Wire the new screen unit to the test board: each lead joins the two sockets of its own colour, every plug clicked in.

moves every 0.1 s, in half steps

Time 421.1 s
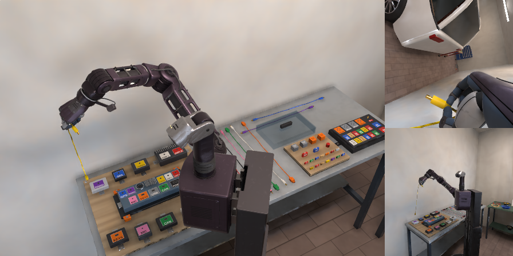C541 R386689478458586528435493424000t514531590i516544591m505538553r492535547l482536543e463677525

R488534530
R498536514
R514536482
R525536454
R528536438
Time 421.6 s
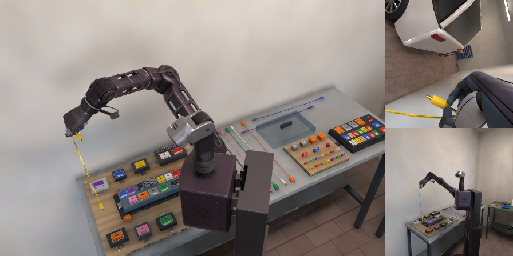C541 R388698476458586528435493424000t514531590i516544591m505538553r492535547l482536543e464681529

R523536440e495488488
R512534464
R497534495
R486536525
R479538539
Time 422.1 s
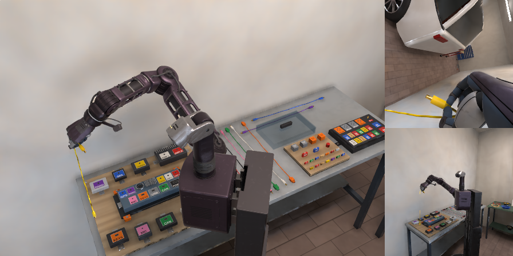C541 R389705472458586528435493424000t514531590i516544591m505538553r492535547l482536543e463682528

R482538536
R491534522
R501534503
R506534489
R506536487
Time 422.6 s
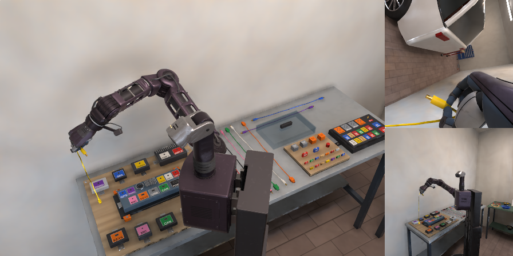C541 R387715477458586528435493424000t514531590i516544591m505538553r492535547l482536543e463687532

R502536494
R499534504
R496534513e505514510
R492532531e512518516
R487530548e516524522
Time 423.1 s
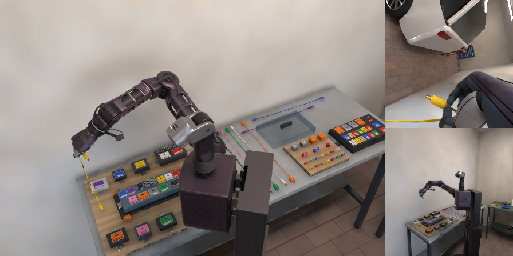C541 R386723480458586528435493424000t514531590i516544591m505538553r492535547l482536543e464691534

R482530562501498503500e519530525
R481532565504498506500
R480540567509500511500
R480544567512500516500
R480546569513500519500
